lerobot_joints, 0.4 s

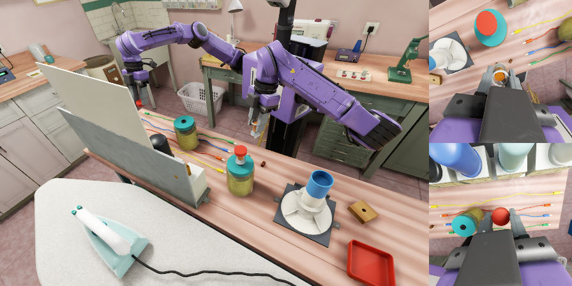R joints 133 15 37 49 -3 -98 19, 659 -208 1098, 20 10 -97, 46 -89 0, 40. L joints 108 59 111 116 -13 -146 113, 410 219 1092, 16 -2 -99, -14 -99 -1, 33. Torso joints 656. Camera 798 569 1508, -38 -62 -69, -81 59 -8
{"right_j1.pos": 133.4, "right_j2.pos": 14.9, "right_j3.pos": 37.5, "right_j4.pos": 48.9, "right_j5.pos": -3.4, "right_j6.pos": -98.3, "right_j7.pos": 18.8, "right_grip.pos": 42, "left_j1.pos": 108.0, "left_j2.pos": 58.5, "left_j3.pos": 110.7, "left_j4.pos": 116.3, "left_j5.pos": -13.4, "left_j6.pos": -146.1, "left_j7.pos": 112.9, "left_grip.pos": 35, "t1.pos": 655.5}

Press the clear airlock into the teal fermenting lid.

{"right_j1.pos": 133.4, "right_j2.pos": 15.0, "right_j3.pos": 37.5, "right_j4.pos": 48.9, "right_j5.pos": -3.3, "right_j6.pos": -98.3, "right_j7.pos": 18.8, "right_grip.pos": 32, "left_j1.pos": 105.2, "left_j2.pos": 36.5, "left_j3.pos": 110.6, "left_j4.pos": 102.5, "left_j5.pos": -24.3, "left_j6.pos": -140.2, "left_j7.pos": 105.2, "left_grip.pos": 26, "t1.pos": 655.5}
